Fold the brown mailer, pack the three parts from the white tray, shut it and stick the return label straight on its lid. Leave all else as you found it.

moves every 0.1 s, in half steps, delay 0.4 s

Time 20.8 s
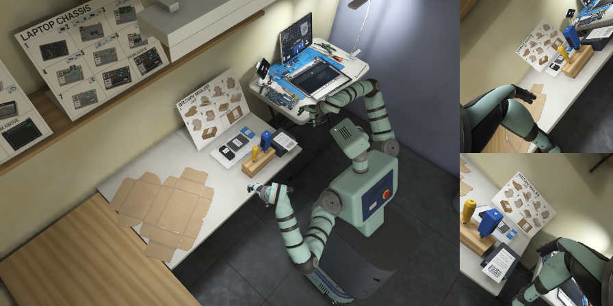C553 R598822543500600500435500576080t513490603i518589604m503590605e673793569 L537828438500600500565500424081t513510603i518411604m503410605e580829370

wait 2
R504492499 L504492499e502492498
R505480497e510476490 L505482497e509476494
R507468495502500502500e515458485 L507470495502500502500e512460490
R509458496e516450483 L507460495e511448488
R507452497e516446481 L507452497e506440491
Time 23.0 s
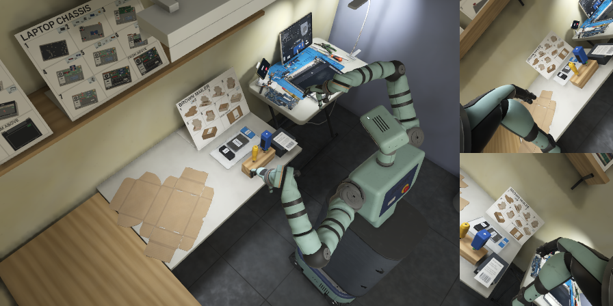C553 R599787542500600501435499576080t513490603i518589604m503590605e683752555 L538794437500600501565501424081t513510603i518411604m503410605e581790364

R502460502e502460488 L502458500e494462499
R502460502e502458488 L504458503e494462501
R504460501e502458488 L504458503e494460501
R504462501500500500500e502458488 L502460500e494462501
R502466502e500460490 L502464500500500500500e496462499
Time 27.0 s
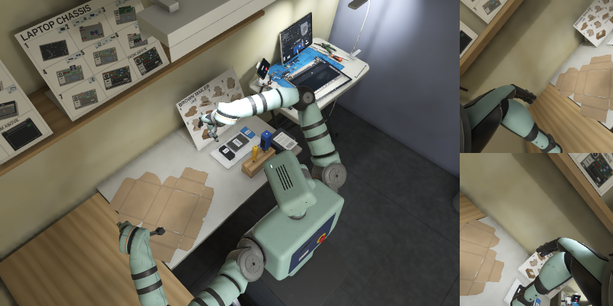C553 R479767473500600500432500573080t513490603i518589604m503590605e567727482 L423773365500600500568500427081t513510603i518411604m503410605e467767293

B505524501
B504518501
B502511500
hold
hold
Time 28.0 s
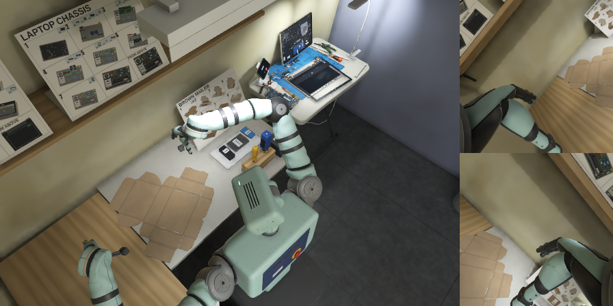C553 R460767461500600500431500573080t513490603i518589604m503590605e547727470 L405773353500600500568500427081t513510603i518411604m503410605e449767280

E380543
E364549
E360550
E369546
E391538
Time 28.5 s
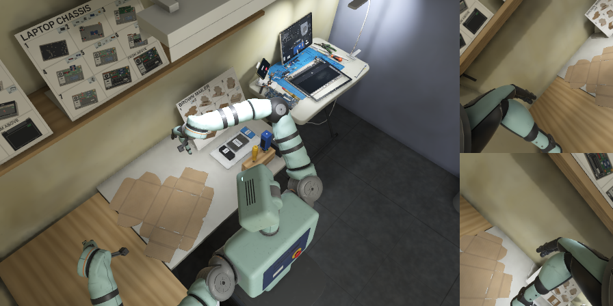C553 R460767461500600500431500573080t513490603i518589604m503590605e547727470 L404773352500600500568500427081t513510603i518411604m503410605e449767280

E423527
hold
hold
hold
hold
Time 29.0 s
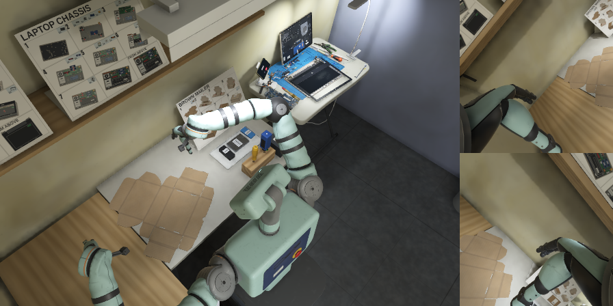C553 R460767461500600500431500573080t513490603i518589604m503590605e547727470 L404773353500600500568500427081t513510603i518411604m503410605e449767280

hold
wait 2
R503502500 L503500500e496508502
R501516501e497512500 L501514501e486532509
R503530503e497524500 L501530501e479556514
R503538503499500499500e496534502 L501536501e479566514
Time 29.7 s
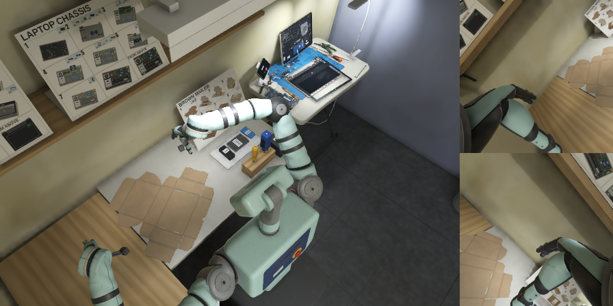C553 R460767461500600500431500573080t513490603i518589604m503590605e547727470 L404773353500600500568500427081t513510603i518411604m503410605e449767280

R501530501e497530500 L501530501e482558514
R504514498501500501500e500518497 L506516500e488540510
R508498494e501502496 L508500497e493518505
hold
hold
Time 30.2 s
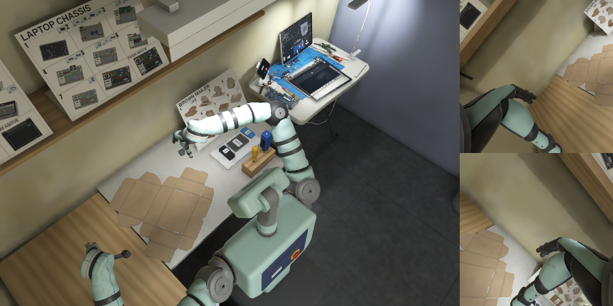C553 R459776462501600499431501573080t513490603i518589604m503590605e546734471 L403781353500600500569500427081t513510603i518411604m503410605e444781283

hold
L501498501
R499500501497500500500
R497506492492500503500
R489518476479502508500e491514510
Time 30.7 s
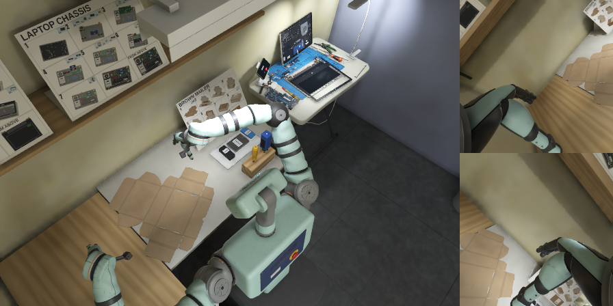C553 R460776461500600500431500573080t513490603i518589604m503590605e547734470 L404782352500600500568500427081t513510603i518411604m503410605e444783283

R477530457461504510500e482526516
R466538436443506515500e476540527
R458538421422512518500e473554535
R453528409400522517500e471568541
R450510403380532515500e472582545
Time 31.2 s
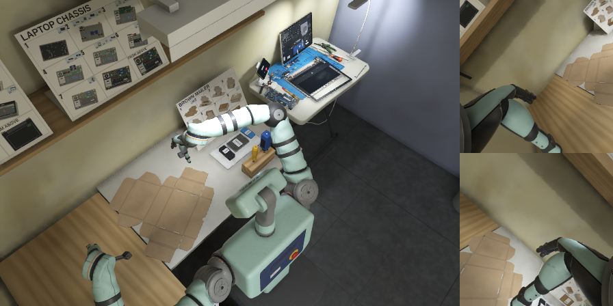C553 R456780455496599483432510573080t513490603i518589604m503590605e545737473 L404782352500600500568500427081t513510603i518411604m503410605e444783283

R449482413362542509500e474596546
R448454441343552497500e481610548
R444434487328558484500e485622543
R443430548316562473500e490632537
R447448609306562463500
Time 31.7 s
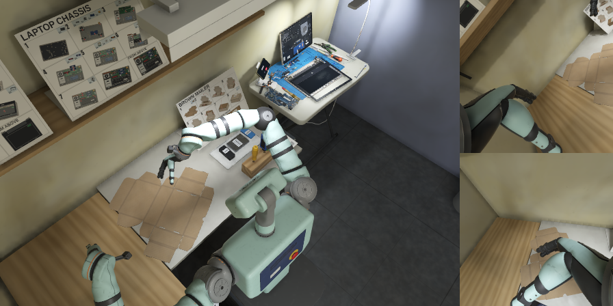C553 R442783428471540413445567549080t513490603i518589604m503590605e537756483 L404782353500600500568500427081t513510603i518411604m503410605e444783283

R455488662300560458500
R469542700297556455500
R490598713300552458500
R515646703307552465500e535636491
R539680674319552470500e540624483
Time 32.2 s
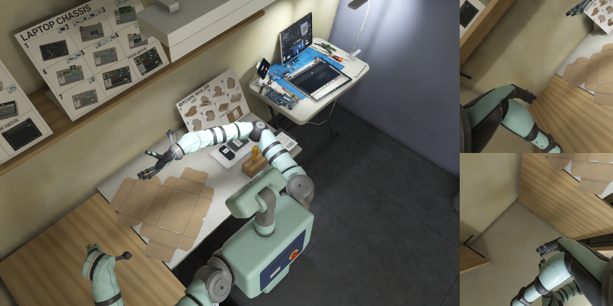C553 R424767448421440485467562429080t513490603i518589604m503590605e536790492 L404782353500600500568500427081t513510603i518411604m503410605e444783283

R559694638336552475500e541610476
R571692597355550478500e541594473
R575676563376548481500e538580473
R571648538400542485500e533564473
R563616520423534486500e526548478
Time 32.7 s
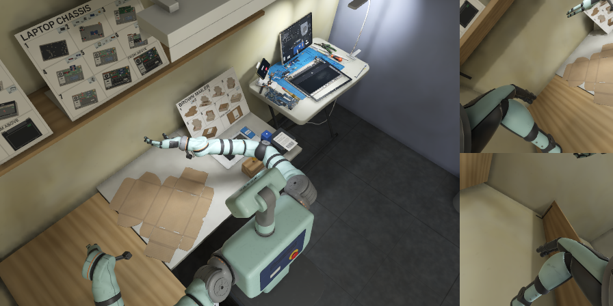C553 R428811501430537562431443456080t513490603i518589604m503590605e547823490 L404782353500600500568500427081t513510603i518411604m503410605e444783283

R549582509444526490500e519530482
R530546503469516493500e509516490
R513516501
R504502498499502499500
hold
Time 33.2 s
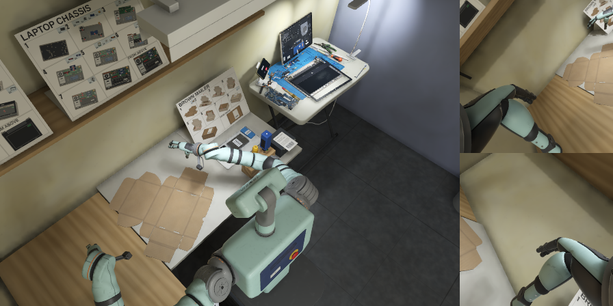C553 R446850510456587524421450535080t513490603i518589604m503590605e556838484 L404782353500600500568500427081t513510603i518411604m503410605e444783283

hold
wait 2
R504494501
hold
R504494498
hold
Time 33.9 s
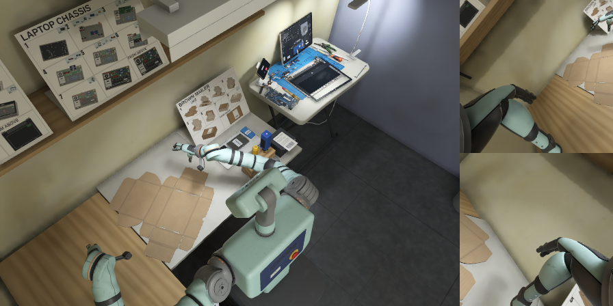C553 R447852510458588521421453539080t513490603i518589604m503590605e556839483 L404782353500600500568500427081t513510603i518411604m503410605e444783283

hold
hold
Le492508506
Le485518511
Le482520514
Le481522515
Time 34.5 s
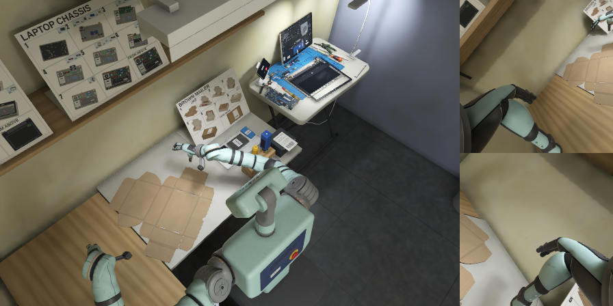C553 R448852510458588521421453539080t513490603i518589604m503590605e557839484 L404782353500600500568500427081t513510603i518411604m503410605e444783283

Le484520512
hold
hold
hold
hold
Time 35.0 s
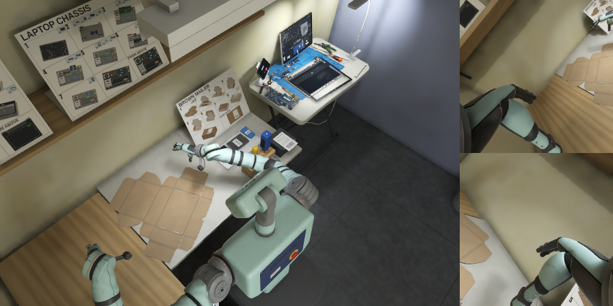C553 R448852510458588521421453539080t513490603i518589604m503590605e557839484 L404782353500600500568500427081t513510603i518411604m503410605e439789286

R501504501m500499500 L503502506m500501500
R499534504499500501500t500505501i500495501m500495500 L510538531504500504500t500495501i500505501m500505500
R496566507 L517574556509500508500
R482576511t500505501i500495501m500495500 L520588567510500509500t500495501i500505501m500505500
R467574513t500506500i500495500m500495500e481504488 L520592570510500509500t500494500i500505500m500505500e493554507
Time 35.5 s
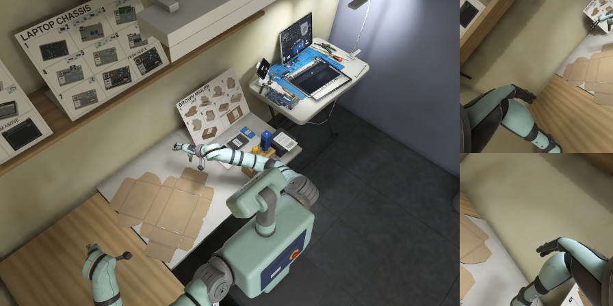C553 R448852510458588521421453539080t513490603i518589604m503590605e557839483 L404782353500600500568500427081t513510603i518411604m503410605e439789287

R458570516i500495500m500495500e445498483 L519592569510500509500i500505500m500505500e492554512
R457562517t500505500i500496500m500495500 L520592570512500508500t500495500i500504500m500505500e492550515
R473532508t500505500i500496500m500495500 L521590568512500508500t500495500i500504500m500505500e491542519
Rt500506500i500496500m500495500 L521592568510500509500t500494500i500504500m500505500e487544520
Rt500505500i500496500m500495500 L523590570512502511500t500495500i500504500m500505500e486552530
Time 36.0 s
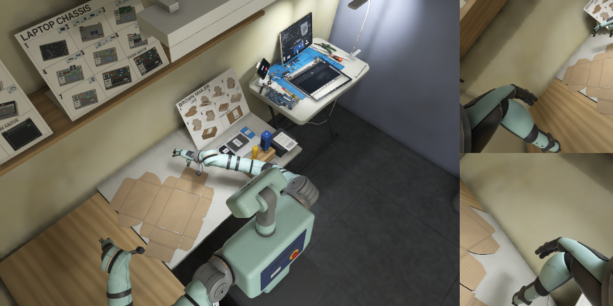C553 R442871512458588521421453540071t513498605i518581606m503582605e549842479 L407804369493600506569509428071t513502605i518419606m504418605e438802288

Rt500505500i500496500m500495500 L521590568513500509500t500495500i500504500m500505500e488570540
Rt500505500i500496500m500495500 L520592570513500509500t500495500i500504500m500505500e495590550
Rt500505500i500496500m500495500 L520594570512500508500t500495500i500504500m500505500e507608558
R501498499t500505500i500495500m500495500 L520592570510500509500t500496500i500504500m500505500
Rt500504500i500496500m500495500 L519592569512500511500t500496500i500504500m500505500
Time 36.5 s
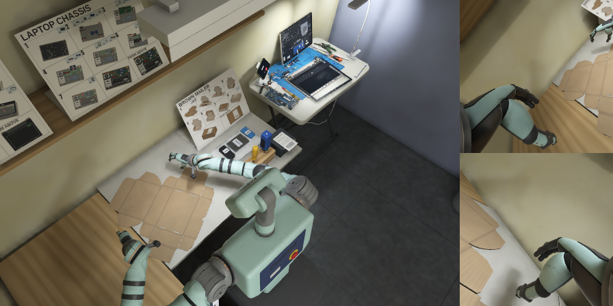C553 R437877514458588521421453540057t513505604i518575605m504575605e544841476 L411830388485598515568521430057t513495604i518425605m504426605e435815295

Rt500504500i500495500m500495500 L506594565512500511500t500496500i500505500m500505500
Rt500504500i500495500m500495500 L490596558512500511500t500496500i500505500m500505500
Rt500504500i500495500m500495500 L468596544513500512500t500496500i500505500m500505500
Rt500504500i500495500m500495500 L452588529513500512500t500496500i500505500m500505500e521528516
Rt500504500i500494500m500495500 L467554513t500496500i500505500m500505500e508512510
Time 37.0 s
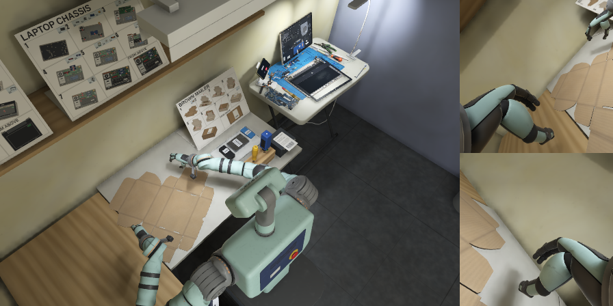C553 R437878514458588521421453540043t513512604i517568605m504567605e544841476 L414857408476594524566534433043t513488604i518432605m504433605e441843310

Rt500504500i500494500m500495500 L489516503503502503500t500496500i500506500m500505500
Rt500504500i500494500m500495500 Lt500496500i500506500m500505500
Rt500504500i500494500m500495500 Lt500496500i500506500m500505500
R503496500t500504500i500494500m500495500 Lt500496500i500506500m500505500
Rt500504500i500494500m500495500 Lt500495500i500506500m500505500
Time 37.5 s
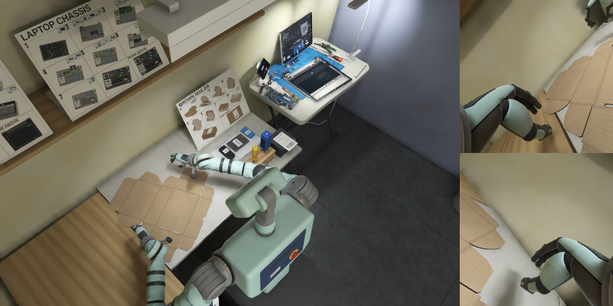C553 R437878514458588521421453540029t513517604i517560606m504559605e544841476 L405878417469590532562545436030t513483605i518440606m504441605e445850314

Rt500505500i500494500m500495500 L501496499t500495500i500506500m500505500
R500498500t500505500i500494500m500495500 L501494499t500495500i500506500m500505500
Rt500505500i500494500m500495500 Lt500495500i500506500m500505500
Rt500505500i500494500m500495500 Lt499495500i500507500m500505500
Rt499505500m500495500 L503496500t499495500m500505500
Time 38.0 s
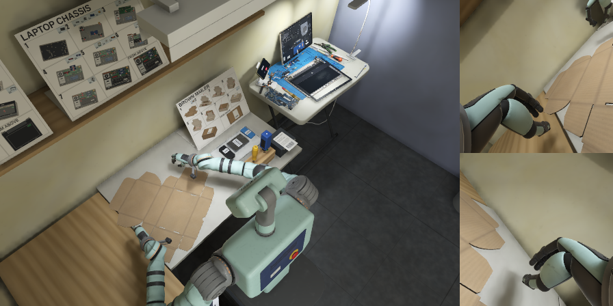C553 R437878514458588521421453540015t513523605i517551606m504551605e544841476 L405878417469589532562545436015t513476605i517449606m504449605e445850314

Rt499505500i500497499m500496500 Lt500495500m500504500
R504510498t500505500 L503510500t500495500
R504536498t500506500 L501536501t500495500
R503552497t501505498i500499499m500498499 L501554501t501488496i499506498m500504498
R504558498t501505498 L501558501t501496498i500501499m500501499
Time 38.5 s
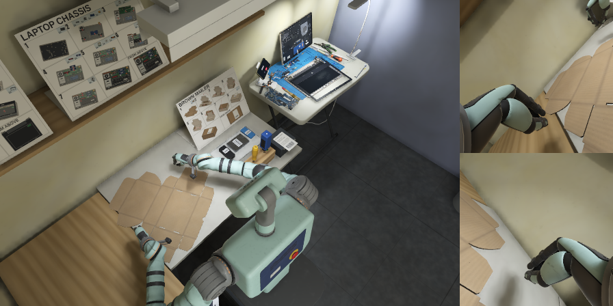C553 R436878514458588521421453540000t513531605i517542605m504544606e544841476 L405877417469589532562545436000t512469605i517458605m504456606e445849314

R504548498i500499500 L504548501t501497499
R506532497t501506499i500499500 L506532500t501496499i500502500
R506520497 L506520500m500501500
R504514498t501505498 L504514501
R506514500t502514494i499490496m500495498 L504510501i500503499
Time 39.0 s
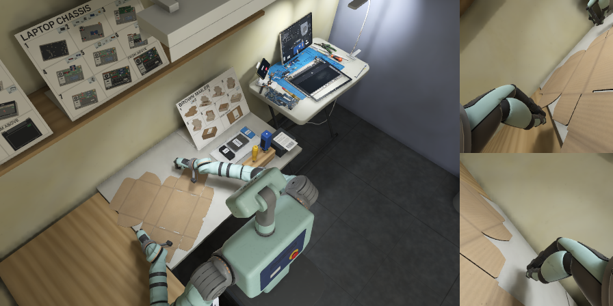C553 R437890514458588521421453540000t512533605i517540605m504541605e540843472 L405890417469589532562545436000t512467605i517459605m504459605e451854316

R501512501499500499500t504526484i498479489m501489494 Lt503483492i499513494m500506496
Rt507534475i497472482m501485491 Lt506471482i498523487m501512493
Rm502486491 Lt508466474i498528482m501514491
Rt508531478i497478485 Lt507473481i500522487m501511493
R508504500 L509498505t505481488i500513493m501508496
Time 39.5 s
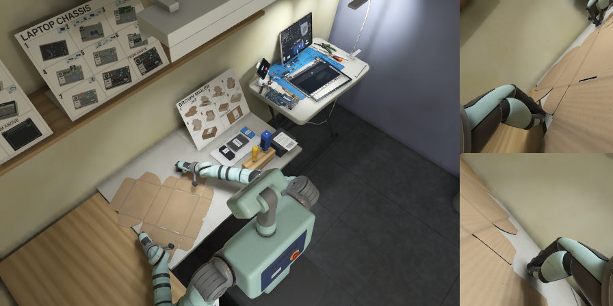C553 R438894513457588521421453539000t512539603i518542606m503542605e538843470 L406894417468589533562545436000t511463604i518457606m503458606e452856317

R518500498 L523494513t503488493i500508497m499506498
R530498497 L529492516500502500500t501496497i502502500m499503499e505506507
R542498492499498499500 L523494510500506500500t502503500i505497502m500500501e494496500
R548498489497496497500t507529478i498479486 L516494504500510500500t502504500i505496502
R548498487498494496500t505524483i497480488m501488494 L513494501500510500500
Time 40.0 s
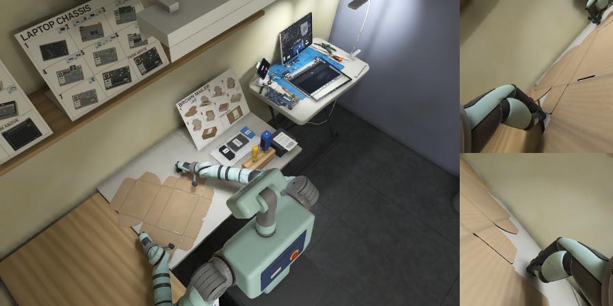C553 R438894513458588521421453539000t511542601i517536603m503541604e541844471 L407895418469589532562545436000t510460601i516462604m503458605e454857318

R548498487t503518489i499486493m501492496 L511496499500510500500
R548498487497496497500t502511493i500489494m500493497 L510498501500512500500
R546498485497494497500t501505497i501494498m500496499 L511498502500512500500t500494498i499504499m500502499
R546500485497494497500t501497500i504499500m501499501 L513498501500510500500t503479490i497515493m501508495
R548500487498496496500t500497500i503500500 L514498502500510500500t503479490i496518490m502509495
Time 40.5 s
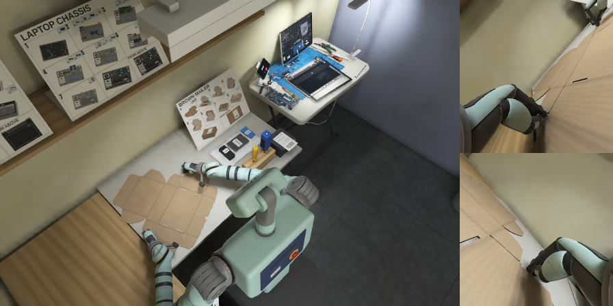C553 R449894511459589519419455538000t511542601i517537604m504541605e556849474 L412894420471589534557545432000t510464601i520459605m502458606e452855317

R548500487498496496500 L513498504500512500500t504481491i499514492m502508495
R546502485497496497500i500501500 L513498504500512500500t505481491i500513493
R546502485497494497500t499499500 L513498504500510500500t505479489m501510494
R546502485498494496500 L513498504500510500500t506479489i500514492m503510494
R546502482498496496500 L514498505500512500500t506479488i499515491
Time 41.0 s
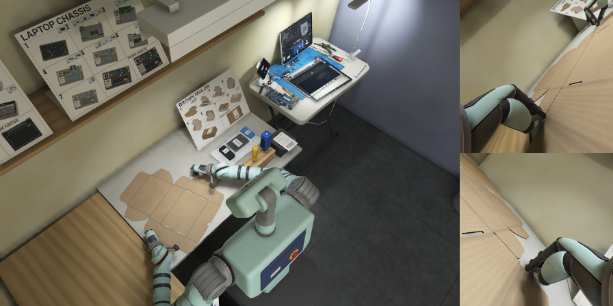C553 R461894508461591516416458535000t511538601i521537604m502542606e569850477 L415894421475589537550545426000t510460601i516463603m503457606e448852315

R546502482498496496500m501497498 L514498505500512500500t504486493i500511495m502508496
R546502482498496496500 L514498502500510500500t502493496i501505498m500506497
R546502482497496497500 L516498504500510500500t501500499i502500500m500503498
R546502482497494497500 L516498506501512499500t501505501i502497501m502501499
R546502480498494496500m501496499 L514498505500512500500m501501500
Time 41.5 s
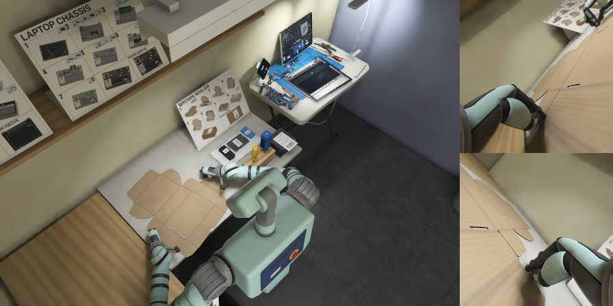C553 R473894503463592514414460532000t510537601i520536603m502543607e582849478 L419894422479589540541545421000t510458601i517463603m503457606e445850315

R546502480497496494500 L516498504500510500500
R544502481497496494500 L517498505500510500500t502488495i499507497m501507497
R546502480498496496500t501500500 L516498506500510500500t505475486i498517491m502512493
R535502483498496496500m500496498 L512498505500508500500t506470481i496518489m502514492
R518502492i501501501 L507498501t506473481m502513491
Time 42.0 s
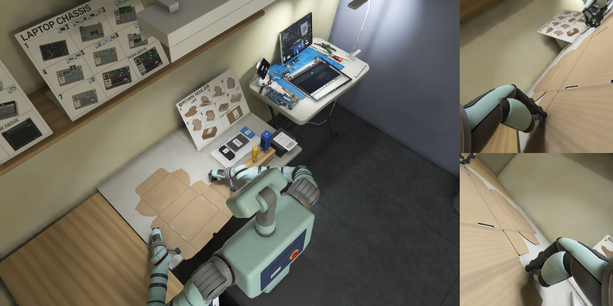C553 R485894499465593511411463528000t510537601i520536603m503543606e594846478 L423894424483589542533545417000t510461601i519462604m503457606e442847315

Lt506474481i498518487m502514491
Ri500501500 Lt507474481i499518487
hold
R503492494499498501500 L500490500500500497500t507475482i498517488
R501472484500494503500 L494470503501500493500t505481488i499513492m501512493
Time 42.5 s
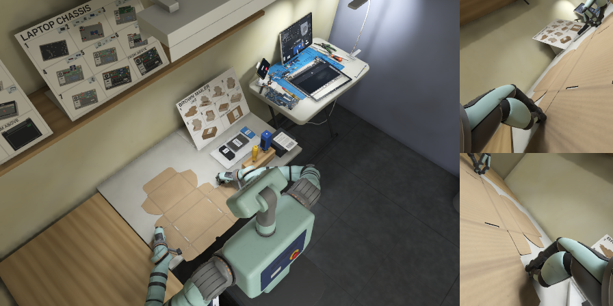C553 R493894495467594509410466526000t510537601i520537604m503542606e600844478 L425894425485589543528545415000t511454599i517466602m503458605e441846315

R501464460500482506500t500501500i500503501m501499498 L485464511505498483500t504487494i500508495m501509495
R502474423498466511500 L474476514508494467500t502494498i501504496m500507496
R504482398496454516500 L464486516509492457500t501500502i502500498m500504498
R505486391498452517500m500498499 L460488517511492453500t501508505i503494500m501501500
R504488392498452517500m500497499 L463490517511492453500t501508505i504494502
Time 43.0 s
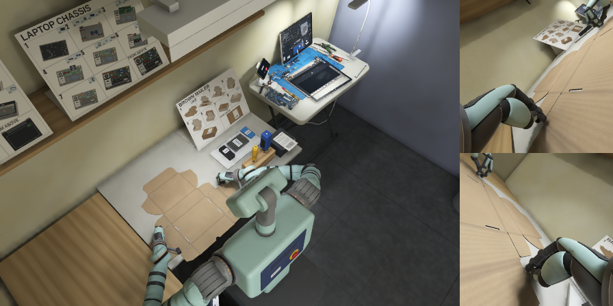C553 R493890493465593508409464522000t510537601i520537604m503541606e602841480 L424890426490589544530545416000t511454599i517466602m503458605e437842316

R504486392497450519500 L463490517512492454500t499510504i502495502
R507486392495450517500 L461490516512492454500t498512503i502495502m501501499
R507490395496452516500 L463492517511492453500
R506496402496460513500 L463492517509492454500
R507504412498474509500i499500500 L461492516511492456500t497507503i502498501m501503499
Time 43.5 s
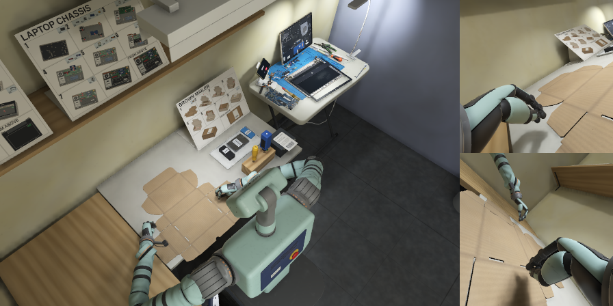C553 R494886465452587489414451485000t510538601i520540604m503543606e601832487 L415887431522582553553536423000t511454602i519462601m502457607e427832323

R508512420499486504500 L463494517512492454500
R510516430 L466496520511492453500i502498501
R508514450 L466504528508494461500t496511503i502496502m500501499
R505506477500498500500 L468518538506494473500
L472530545503496481500
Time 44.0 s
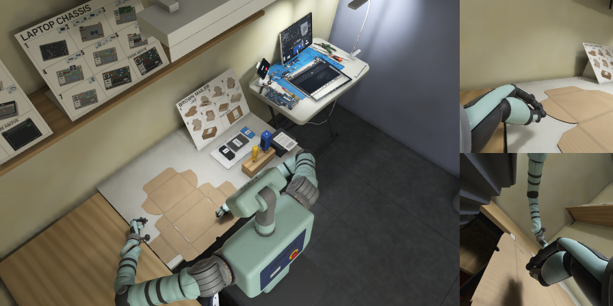C553 R495886438449581471430441460000t510538601i519540604m503543606e593834488 L405885436549558565571516431000t512455603i520461602m503457607e418821338

L479536546
L490528534
L499512516
Lm500499500
Li499500500
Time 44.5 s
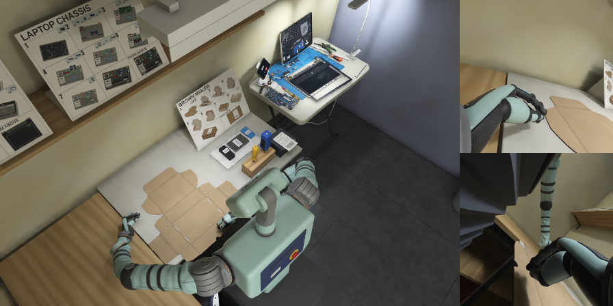C553 R497889429450581470431441458000t510538601i519540604m503543606e593839485 L396889446561537570576499435000t511458604i522458604m503458606e423828361

Lt497508502
hold
hold
R501498499 L504498498
Li499501500
